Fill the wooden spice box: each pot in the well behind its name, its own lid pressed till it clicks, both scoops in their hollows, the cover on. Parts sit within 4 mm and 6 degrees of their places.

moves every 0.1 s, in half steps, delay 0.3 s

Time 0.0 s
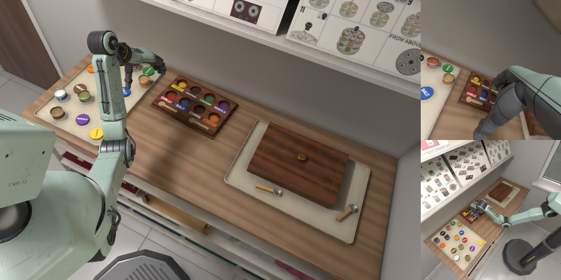C557 R444708454500600500570500572115t519487648i527625649m505626650r484626645e433713370

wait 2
Ri501500500m501500500r500488501
Ri502500500m502500500r500451492
Ri503500500m502500500r502430465
Rm502500500r503442438
Rr503475446
Rr501496472
Rr500500492
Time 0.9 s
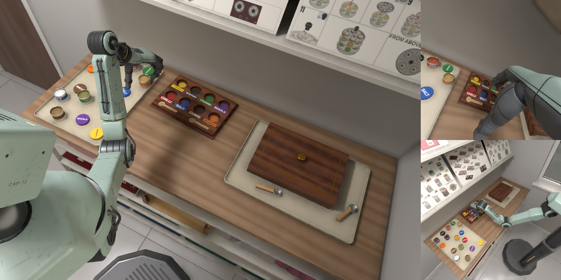C557 R444708454500600500570500572115t519487647i530625649m507626650r486553608e433713370

Ri500499500
R494504501t500504501i500494501m500496500
R483508505t500507501i500491501m500493500
R464518510500494500500t500509501i500489500m500490500
R445530515500488500500t500510500i500490500m500490500
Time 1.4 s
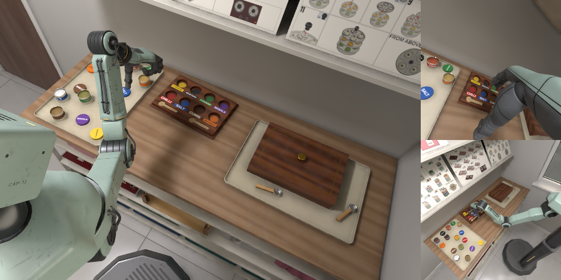C557 R443708454500600500570500572115t520488648i530622650m508625650r487548580e433713370

R428540520500482500500t500510500i500490500m500489500
R417546521500476500500t500510500i500490500m500489500
R414546524502472501500t500510500i500490500m500489500
R413546526502472501500t500511500i500496500m500490500
R413548523502472501500t500510500i500496500m500495500
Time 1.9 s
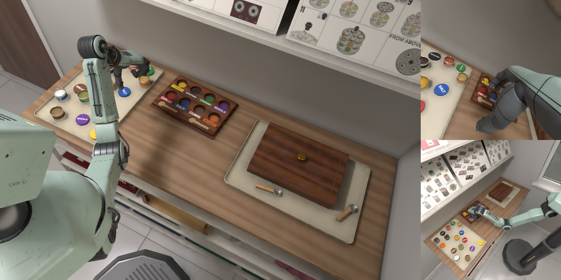C557 R427717458500600499559500580083t520504649i530605650m508608650r487548580e426715367

R413548523502472501500t500503500i500496500m500495500
R413548523502472501500t500503500
R413548523502472501500t500506500i500497500m500496500r500500499
R414548524502472501500t499500500i500499500m500499500r500501500
R413548526503472502500t500502500i500498500m500498500
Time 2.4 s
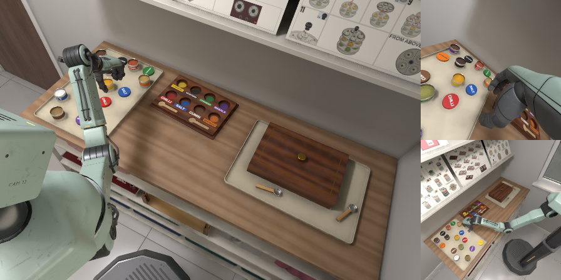C557 R403731465501600499536501593063t520515649i530596650m508597650r487548580e419716365

R414548524503472502500t500498500i501500500m500501500
R414548524502472501500
R419546522502474501500i500501500m500501500r500499500
R427544521503480502500
R448536515503488502500
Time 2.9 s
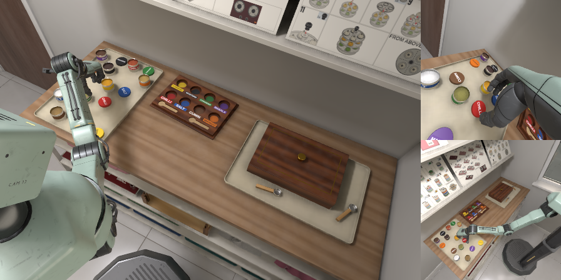C557 R381743471501600499512501599059t519517649i531595650m508595650r487549580e413714365

R468524508503494502500
R486512504
R496502502
hold
R502500501
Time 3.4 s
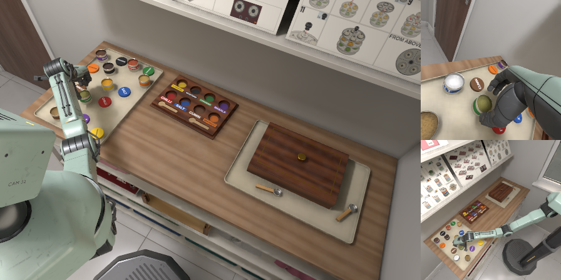C557 R366753475500600500499500600060t519517649i531596650m508596650r487548580e407707367

hold
hold
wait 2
R501510498
R503522500t500502500i500498500m500498500
R503534500t500505500i500495500m500495500
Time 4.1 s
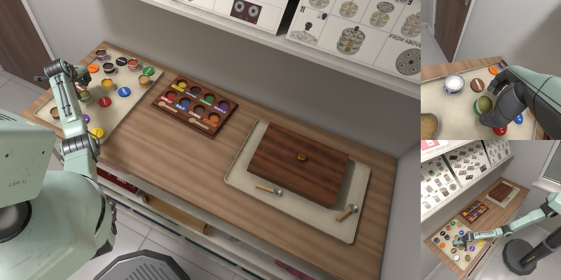C557 R366753475500600500499500600060t519517649i531596650m508596650r487548580e407707367

R502538501t500505500i500495500m500495500
R500532500t500505500i500495500m500495500
R500520500t500504500i500494500m500495500
R501510498t500504500i500494500m500495500
Rt500505499i500498499m500498499
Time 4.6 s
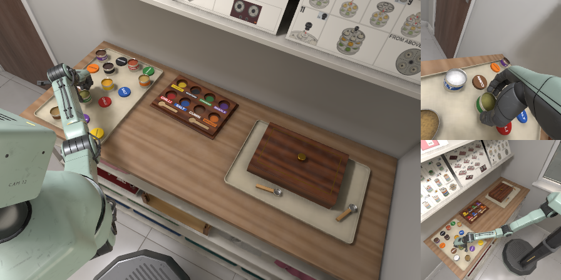C557 R366761475500600500499500600051t520521649i530591650m508591650r487548580e407708367

Rt501516497i499494498m500494498r500501497
Rt502526494i499489497m500489496r500500496
Rt502528493i499487497m500487496
Rt502528493i499486497m500486496r500500497
Rr500500497
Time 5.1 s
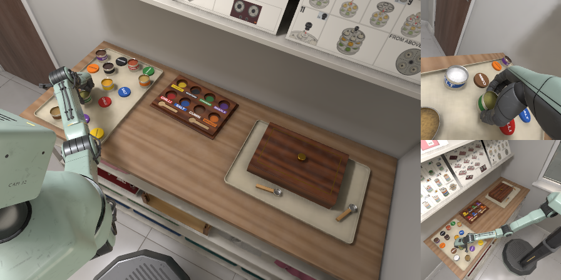C557 R366763475500600500499500600046t520523649i531588650m508589650r487549578e407708367

Rr500500497
R500498500r500501497
R500488500r500501497
R507474501
R536462503r500501497
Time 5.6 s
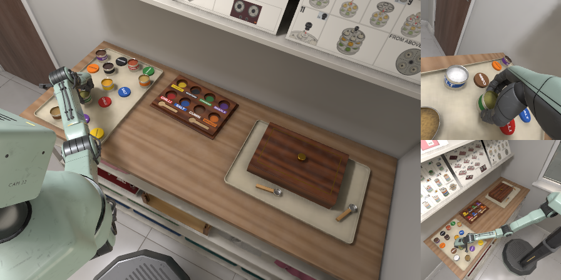C557 R366763475500600500499500600045t520524648i531587649m508588649r487548573e407708367

R569458504498502499500
R592468504498504499500
R603478505498506499500r500502498
R607488506498508499500
R609492507500508497500
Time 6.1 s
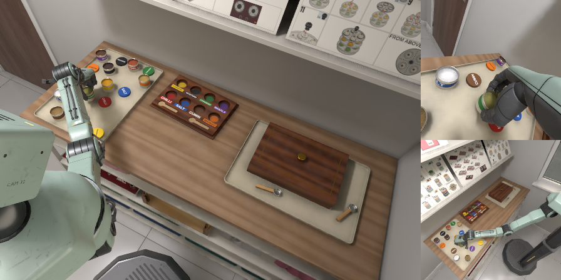C557 R376755476500600500500500600045t520524648i531587649m508588649r486550569e414712366

R609496507498508496500
R609496507498510496500
R607498506500510497500
R609500505500508497500
R609500505500508497500
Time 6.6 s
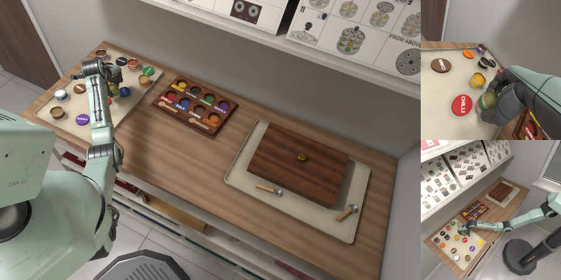C557 R407752478502600499507500600045t520524648i531587649m508588649r486552567e427717366

R609498507500508497500
R609500507498508496500
R607500506498508496500
R607498506500510497500
R609498505500510497500
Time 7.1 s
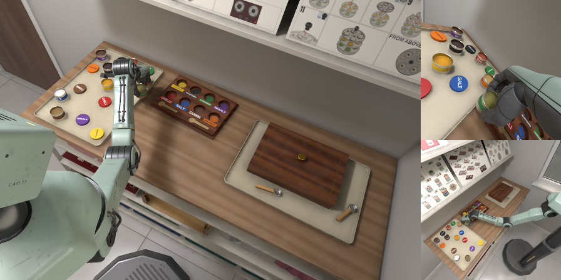C557 R437752480504600499515501599045t520524648i531587649m508588649r486552567e440718367

R609498505501508496500
R607500506501508496500
R607500506500508497500
R607498506501508498500
R607500506501508498500
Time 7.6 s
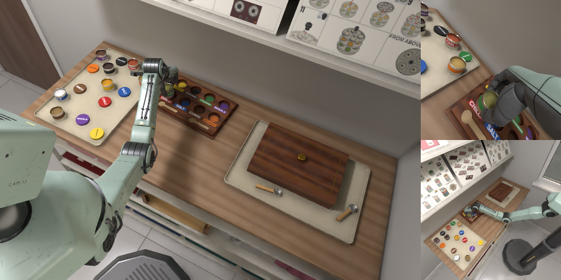C557 R468753481507600497524501597045t520524648i531587649m508588649r486552567e453715369

R606502505501508496500
R600504506501508496500
R589506504
R563506504501502498500
R537508501t503528493i498486497
